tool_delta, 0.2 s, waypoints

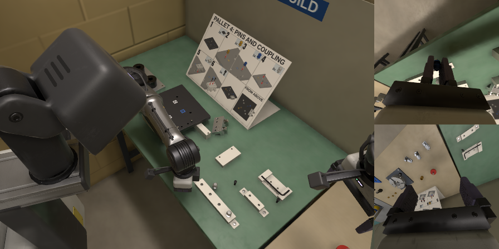R 316 502 228, 0 100 0, -26 0 96, 94. L -12 790 411, 0 100 0, 5 0 100, 15. Base. Camera 847, 0 77 64, 100 0 0

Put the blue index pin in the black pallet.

R500500500 L499516461500500458485 B500500500
